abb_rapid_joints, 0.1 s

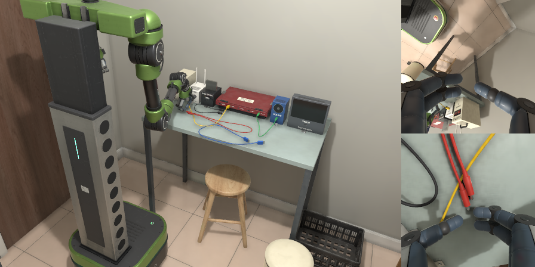R joints -12 5 105 -14 -72 -155, 548 -141 16, 1 5 -100, -98 21 0, 15, tips 0 -16 129, 12 16 130, -12 16 131. L joints 26 4 141 6 -101 -158, 441 341 201, 19 -24 -95, 78 62 0, 18, tips 0 18 129, 12 -17 130, -12 -17 130. Torso joints 636. Base. Camera -1054 -1040 1003, 76 37 -53, 45 -89 2
T_ROB_R: MoveAbsJ [-12.0,4.8,105.2,-13.8,-72.2,-155.2], vmax, fine, tool0;
T_ROB_R: g_MoveTo 15.4;
T_ROB_R: Set_thumb [0.0,-16.5,129.3];
T_ROB_R: Set_index [11.5,16.2,130.5];
T_ROB_R: Set_middle [-11.5,15.8,130.7];
T_ROB_L: MoveAbsJ [26.4,3.6,141.0,5.7,-101.5,-157.9], vmax, fine, tool0;
T_ROB_L: g_MoveTo 17.9;
T_ROB_L: Set_thumb [0.0,18.1,129.2];
T_ROB_L: Set_index [11.5,-16.9,130.5];
T_ROB_L: Set_middle [-11.5,-16.9,130.5];
Set_torso [636.5];
Set_base [0.0,0.0,0.0];

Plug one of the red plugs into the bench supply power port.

T_ROB_R: MoveAbsJ [-12.4,5.1,102.3,-16.0,-70.5,-151.4], vmax, fine, tool0;
T_ROB_R: g_MoveTo 15.8;
T_ROB_R: Set_thumb [0.0,-16.7,129.4];
T_ROB_R: Set_index [11.5,16.5,130.6];
T_ROB_R: Set_middle [-11.5,16.1,130.8];
T_ROB_L: Set_thumb [0.0,18.0,129.3];
T_ROB_L: Set_index [11.5,-16.7,130.6];
T_ROB_L: Set_middle [-11.5,-16.7,130.6];
Set_base [0.2,0.0,0.0];
